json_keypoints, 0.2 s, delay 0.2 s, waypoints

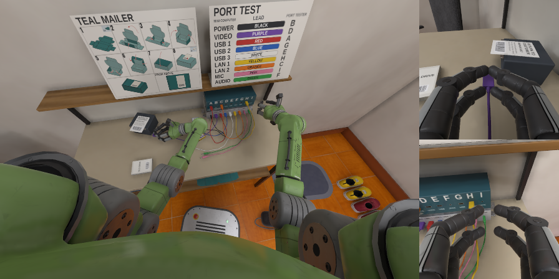R 678 -208 194, 86 19 -47, 21 -98 0, 13, tips 18 -14 146, 18 15 146, -18 15 146, -18 -14 146. L 498 352 88, -5 94 -34, 100 5 0, 0, tips 18 5 146, 18 -8 146, -18 -12 147, -18 10 148. Base. Camera 102 9 735, 52 7 -85, 13 -99 0
{"right": {"points": [574.5, -231.3, 250.3, 674.4, -192.4, 193.9, 681.4, -224.5, 193.8], "thumb": [18.4, -14.1, 146.5], "index": [18.4, 14.7, 146.2], "middle": [-18.4, 14.6, 146.3], "ring": [-18.4, -14.1, 146.4]}, "left": {"points": [504.0, 239.8, 129.6, 508.4, 352.8, 88.3, 488.4, 351.9, 88.4], "thumb": [18.4, 5.3, 146.1], "index": [18.4, -7.8, 146.1], "middle": [-18.4, -12.0, 147.2], "ring": [-18.4, 10.4, 147.6]}, "base": [0.0, 0.0, 0.000]}

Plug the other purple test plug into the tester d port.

{"right": {"points": [574.3, -233.0, 249.6, 674.0, -193.1, 193.7, 681.3, -224.8, 193.6], "thumb": [18.4, -13.4, 146.6], "index": [18.4, 14.8, 146.2], "middle": [-18.4, 14.4, 146.1], "ring": [-18.4, -15.1, 146.2]}, "left": {"points": [505.5, 164.2, 182.3, 539.1, 272.5, 141.9, 519.3, 276.8, 141.9], "thumb": [18.4, 2.6, 144.9], "index": [18.4, -3.7, 144.2], "middle": [-18.4, -3.9, 144.3], "ring": [-18.4, 2.9, 144.7]}, "base": [-0.1, -0.1, 0.000]}
